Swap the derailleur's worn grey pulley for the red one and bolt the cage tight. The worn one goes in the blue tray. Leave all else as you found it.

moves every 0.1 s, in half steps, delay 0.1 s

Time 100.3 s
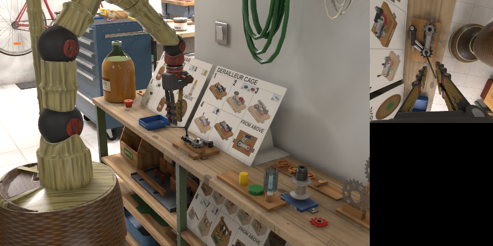C520 R485645670500600500420500440024e431516602

R509492484500562500500
R512494485500562500500
R511494483499562498500
R513492482499562498500
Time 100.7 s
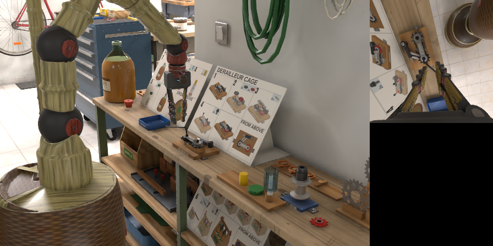C520 R488644667500600500402500479024e431516601

R511494483500562500500
R512494485502564499500
R512496485502564499500
R511494483499562498500
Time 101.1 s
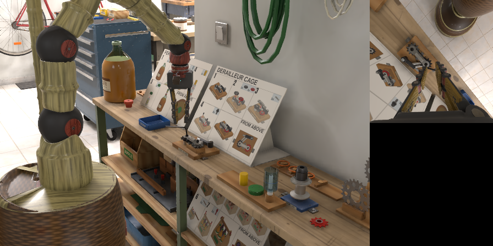C520 R490644664500600500403500523024e432515600

R511496483500562500500
R511496483500562500500
R511496483500562500500
R511496483499562498500
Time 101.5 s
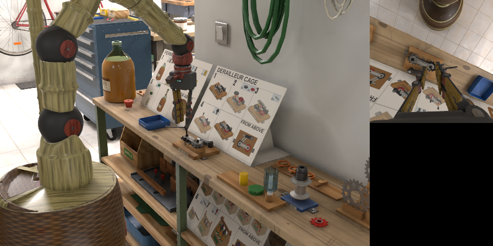C520 R493644661500600500421500562024e433515599

R512496485501562497500
R511498483502562499500
R511496483500562500500
R513498482500564500500
